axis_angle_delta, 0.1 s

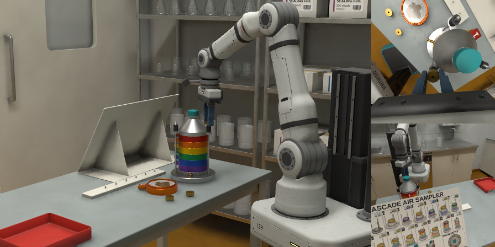R 74 -470 217, 1 -1 -100, -21 -98 0, 26. Base. Camera 1144 1181 621, -50 -84 -20, -86 51 0

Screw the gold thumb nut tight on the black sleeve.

position: 0.0 0.0 0.0; rotation: 0.01 -0.01 -1.00 30.5; gripper: 1.6
base: 0.0 0.0 0.0
